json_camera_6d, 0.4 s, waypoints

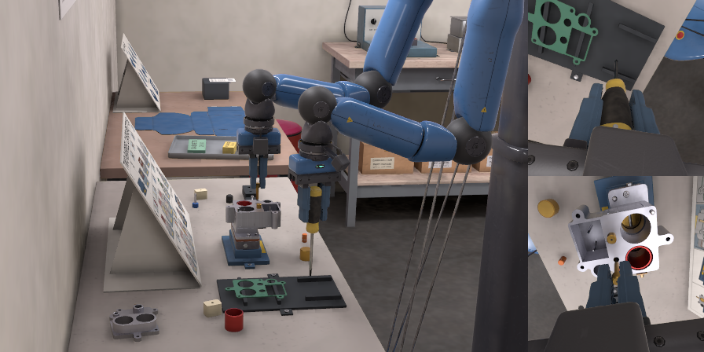R -14 14 1908, -2 96 30, -99 2 -13, 10. L 98 77 1677, -2 96 29, 94 -8 33, 29. Base. Camera 746, 2 -95 -30
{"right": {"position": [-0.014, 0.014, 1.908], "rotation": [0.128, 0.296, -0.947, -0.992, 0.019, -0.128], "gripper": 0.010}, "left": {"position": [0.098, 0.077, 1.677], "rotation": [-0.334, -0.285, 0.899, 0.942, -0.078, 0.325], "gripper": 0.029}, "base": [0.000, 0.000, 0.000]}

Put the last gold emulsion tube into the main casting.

{"right": {"position": [-0.014, 0.028, 1.913], "rotation": [0.128, 0.296, -0.947, -0.992, 0.019, -0.128], "gripper": 0.000}, "left": {"position": [0.098, 0.077, 1.677], "rotation": [-0.334, -0.284, 0.899, 0.942, -0.078, 0.325], "gripper": 0.000}, "base": [0.000, 0.000, 0.000]}
